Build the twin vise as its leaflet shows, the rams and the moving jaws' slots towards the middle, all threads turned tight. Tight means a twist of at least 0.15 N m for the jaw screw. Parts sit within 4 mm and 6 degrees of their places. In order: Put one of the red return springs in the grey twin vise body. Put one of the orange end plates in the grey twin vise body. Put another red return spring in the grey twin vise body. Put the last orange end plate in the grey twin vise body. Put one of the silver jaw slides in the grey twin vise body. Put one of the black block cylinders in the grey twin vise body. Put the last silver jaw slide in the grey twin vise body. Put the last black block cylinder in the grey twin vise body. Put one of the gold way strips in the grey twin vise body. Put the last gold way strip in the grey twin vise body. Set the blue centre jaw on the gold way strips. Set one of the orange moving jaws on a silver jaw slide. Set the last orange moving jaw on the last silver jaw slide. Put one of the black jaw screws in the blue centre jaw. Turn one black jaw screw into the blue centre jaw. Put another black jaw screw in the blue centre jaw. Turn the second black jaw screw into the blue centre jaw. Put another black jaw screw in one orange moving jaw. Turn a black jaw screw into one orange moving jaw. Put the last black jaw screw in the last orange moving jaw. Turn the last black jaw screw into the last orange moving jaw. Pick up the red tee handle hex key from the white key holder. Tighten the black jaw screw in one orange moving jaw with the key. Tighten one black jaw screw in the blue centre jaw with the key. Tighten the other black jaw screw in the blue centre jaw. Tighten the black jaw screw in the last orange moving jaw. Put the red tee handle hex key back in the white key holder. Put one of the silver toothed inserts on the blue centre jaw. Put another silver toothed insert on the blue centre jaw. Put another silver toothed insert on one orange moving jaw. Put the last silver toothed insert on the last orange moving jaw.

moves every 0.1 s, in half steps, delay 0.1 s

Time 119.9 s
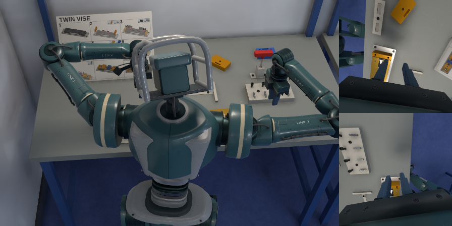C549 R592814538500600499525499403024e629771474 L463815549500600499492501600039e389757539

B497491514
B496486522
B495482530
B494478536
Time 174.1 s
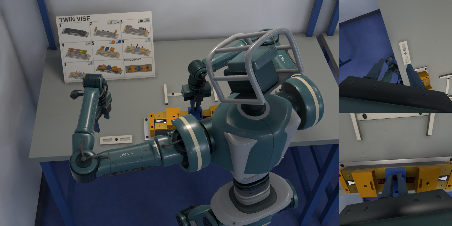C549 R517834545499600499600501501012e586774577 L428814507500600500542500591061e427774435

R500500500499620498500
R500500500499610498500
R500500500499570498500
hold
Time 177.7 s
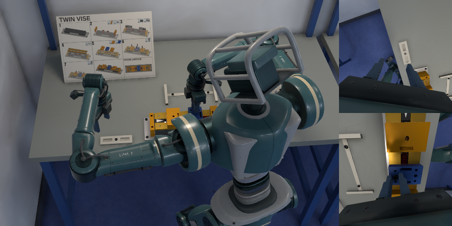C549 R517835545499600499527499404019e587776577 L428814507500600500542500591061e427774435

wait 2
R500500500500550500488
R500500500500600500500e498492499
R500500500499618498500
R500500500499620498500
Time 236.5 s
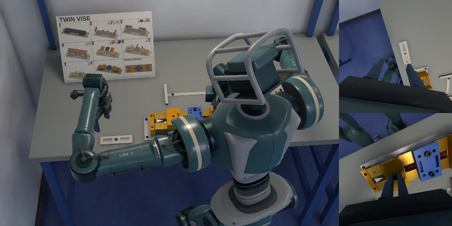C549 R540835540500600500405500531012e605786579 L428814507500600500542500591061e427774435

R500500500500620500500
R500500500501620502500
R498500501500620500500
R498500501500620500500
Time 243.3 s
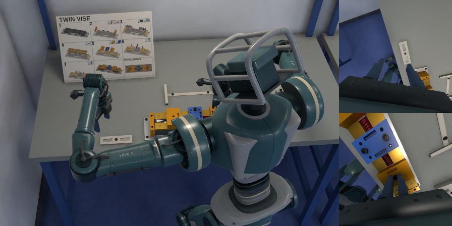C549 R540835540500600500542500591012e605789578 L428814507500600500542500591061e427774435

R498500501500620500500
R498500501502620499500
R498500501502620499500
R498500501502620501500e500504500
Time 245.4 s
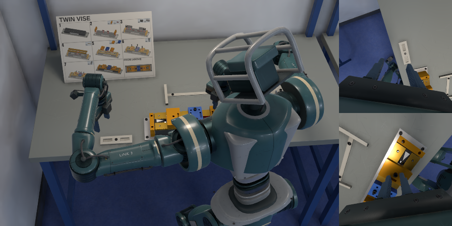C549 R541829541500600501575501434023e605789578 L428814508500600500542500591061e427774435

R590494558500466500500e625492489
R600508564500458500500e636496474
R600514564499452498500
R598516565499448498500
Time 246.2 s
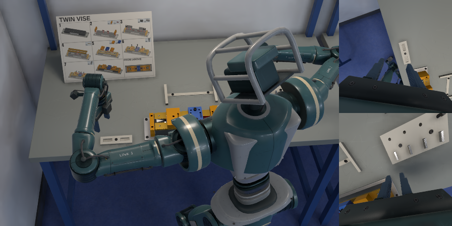C549 R585832570500600500600500500023e659783559 L428814507500600500542500591061e427774435

R598514565500446500500
R601516566500448500500
R601516566500452500500
R598516563500456500500
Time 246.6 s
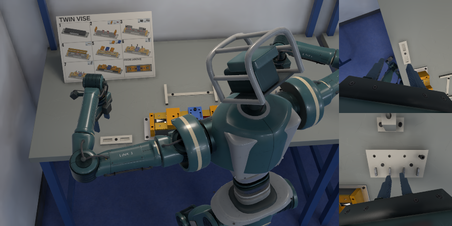C549 R607835584499600499593501537023e671780545 L428814507500600500542500591061e427774435

R583518554502464499500
R560526540501474498500
R535524522501486498500
R513512509500494500500
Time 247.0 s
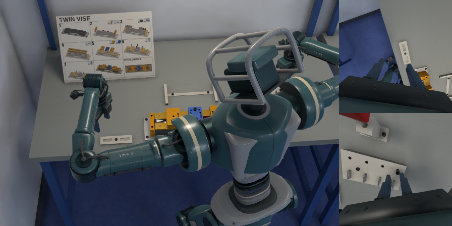C549 R620840593500600500584500555023e674779540 L428814507500600500542500591061e427774435

R502502501
hold
hold
R497504503502502499500
R495510504502502501500
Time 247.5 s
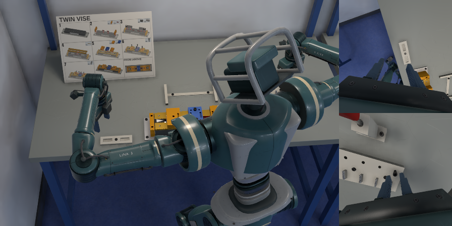C549 R621840593500600500583500555023e674779541 L428814507500600500542500591061e427774435

R496514501
R500514500
R500512500
R500510500
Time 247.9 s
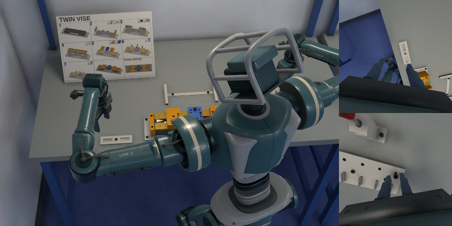C549 R620843594499600501584500555023e674779541 L428814507500600500542500591061e427774435

hold
hold
hold
R500500500500500500477
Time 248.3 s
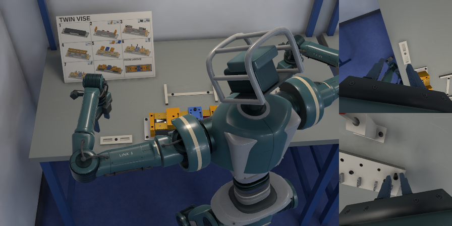C549 R620844594499600501584500555023e674779541 L428814507500600500542500591061e427774435

hold
hold
hold
R500484500
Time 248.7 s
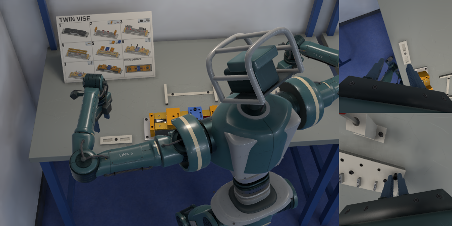C549 R620844594499600501584500555012e674779541 L428814507500600500542500591061e427774435

R499456502
R486432495500484500500
R465416485500458500500
R437424474500434500500
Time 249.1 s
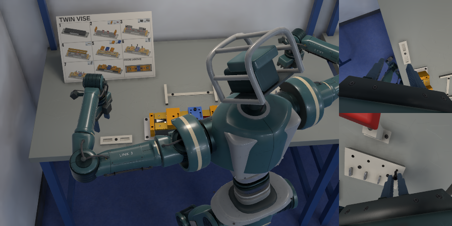C549 R617830592499600501575500566012e674778541 L428814507500600500542500591061e427774435

R411450462498420501500
R398476453498412499500
R396490454498406501500e447506564
R399496455498404501500e443506563
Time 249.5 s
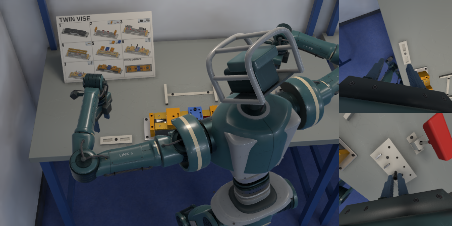C549 R596823583499600500519500598012e665780553 L428814507500600500542500591061e427774435

R403498456498406501500
R407500457498406501500
R410498460499404502500
R413498461501404502500
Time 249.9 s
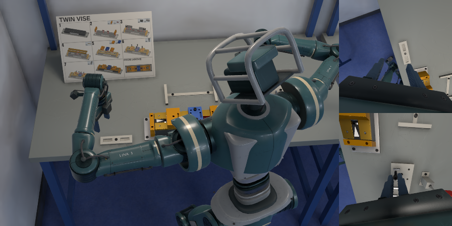C549 R576823573500600500449500586012e650783566 L428814507500600500542500591061e427774435

R413498461500404500500
R413498461498406501500
R413498461498406501500e408488535
R415498461501404502500e412474528
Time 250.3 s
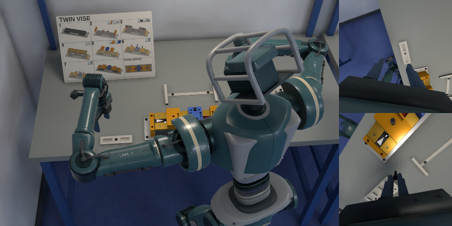C549 R557822565500600499405501531012e630783576 L428814508500600500542500591061e427774435

R415498461501404502500e406482521
R413500461498404501500
R411500462498404501500
R408496461501406502500
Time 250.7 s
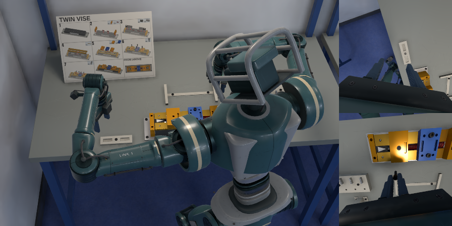C549 R538822556501600499409501460012e608781579 L428814508500600500542500591061e427774435

R407498457501406502500
R403498456500404500500
R397498455500404500500
R394498452499408502500
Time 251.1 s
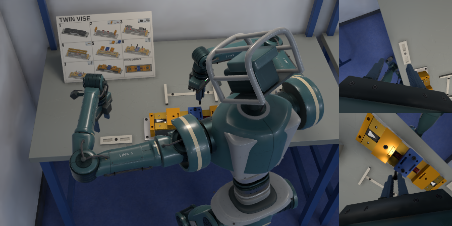C549 R516822547501600500458501409012e584780576 L428814508500600500542500591061e427774435

R393498450499414502500
R408504459501430502500
R430516471501448502500
R458520482501468502500
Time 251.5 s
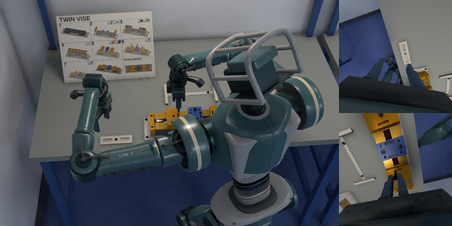C549 R497823538501600500510500400012e565779567 L428814507500600500542500591061e427774435

R484514494
R498506501
hold
hold
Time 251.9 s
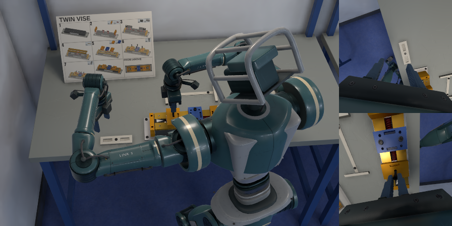C549 R495825537500600501515501401012e564779566 L428814507500600500542500591061e427774435

R500500500
hold
R500502500498500501500
R501504502496500501500
R503506503
R502508501
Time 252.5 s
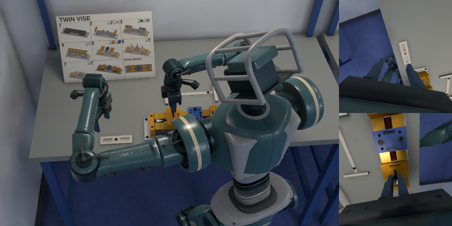C549 R495825537500600499515499401012e564780566 L428814507500600500542500591061e427774435

R500510500
R499512498
R499512498
R500512500
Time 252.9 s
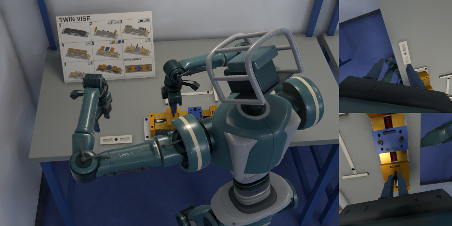C549 R495828537500600499515499401012e564782566 L428814507500600500542500591061e427774435

R500510500
R500510500
R500512500
R500512500
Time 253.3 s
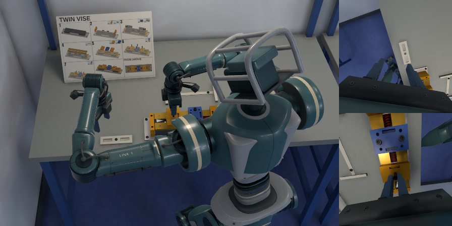C549 R495830537500600499515499401012e565783566 L428814507500600500542500591061e427774435

R500512500
R500512500
R500510500
R500510500
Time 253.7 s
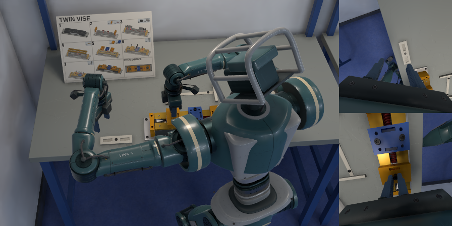C549 R495833537500600499515499401012e565784566 L428814507500600500542500591061e427774435

R500510500
hold
hold
R500506500500550500500
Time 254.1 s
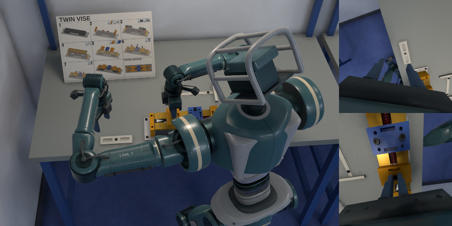C549 R495833537499600499515499401012e565784566 L428814507500600500542500591061e427774435

R500506500500600500500
R500506500499616498500
R500506500498618499500
R500506500499620498500e501518498
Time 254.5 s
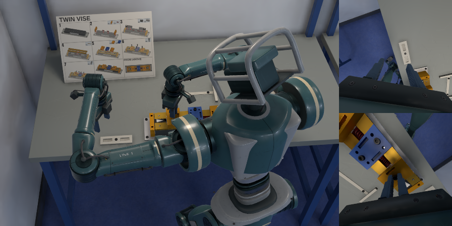C549 R495833537499600499440499420012e565785566 L428814507500600500542500591061e427774435

R500506500499620498500
R500506500499620498500
R500506500499620498500
R500506500499618498500
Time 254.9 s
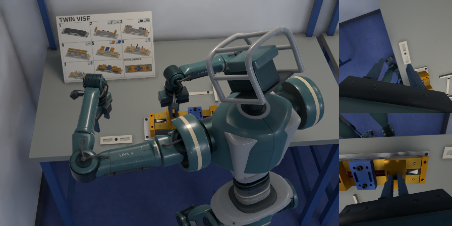C549 R495834537499600499400499496012e565788566 L428814507500600500542500591061e427774435

R500504500499618498500
R500504500499620498500
R500504500499620498500
R500504500499620498500e499518496
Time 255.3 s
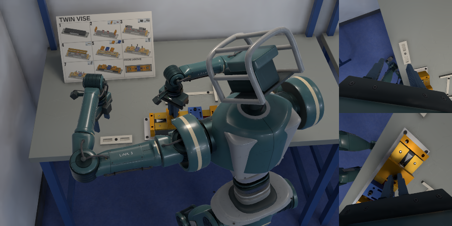C549 R495834537499600499434501575012e565790565 L428814507500600500542500591061e427774435

R500504500499618498500e499508498
R500504500499618498500e501494502
R500504500499620498500
R498504501499620498500
